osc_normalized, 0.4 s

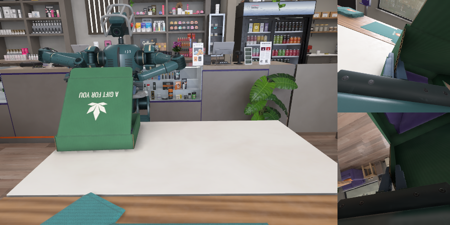R 581 -163 239, 80 0 -60, 9 99 12, 9. L 581 159 231, 98 11 -15, 13 -99 9, 3. Base. Camera 1717 365 472, -95 -1 -30, -1 100 -2

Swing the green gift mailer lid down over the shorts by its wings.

[-0.028, 0.010, -0.028, 0.060, -0.032, 0.062, 0.72, -0.023, 0.001, -0.033, 0.000, -0.036, -0.010, 0.91, 0.000, 0.000, 0.000]
